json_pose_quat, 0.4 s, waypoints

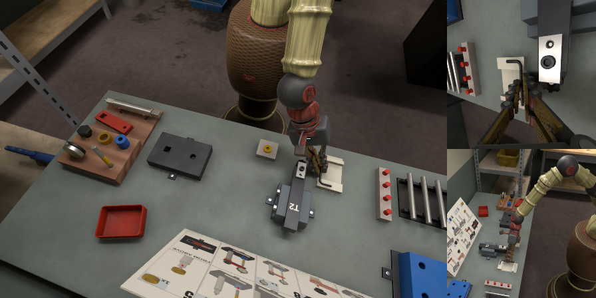R 558 381 29, 1 50 -86, 14 -86 -50, 5. Base. Camera 952 273 630, -45 -25 -86, -46 89 -1
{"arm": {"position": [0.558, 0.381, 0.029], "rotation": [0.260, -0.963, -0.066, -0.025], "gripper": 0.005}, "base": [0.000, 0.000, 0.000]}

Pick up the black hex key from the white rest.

{"arm": {"position": [0.558, 0.380, 0.044], "gripper": 0.000}}
